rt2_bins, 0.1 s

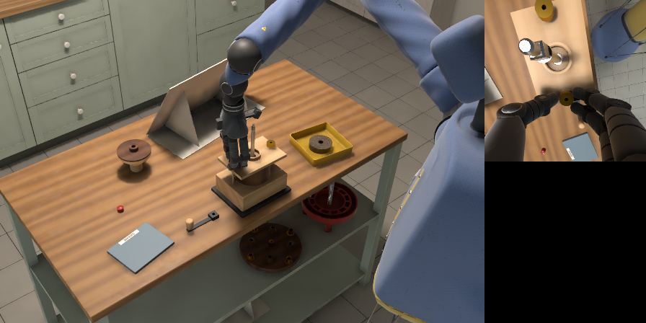R 676 -54 1019, 1 0 -100, -78 63 -1, 22, tips 0 -24 176, 15 21 177, -15 21 177. Camera 24 1093 2122, 36 -67 -64, -87 -49 1

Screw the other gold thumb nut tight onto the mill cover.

0 128 128 128 127 128 164 214 128 127 128 128 128 128 128 128 128
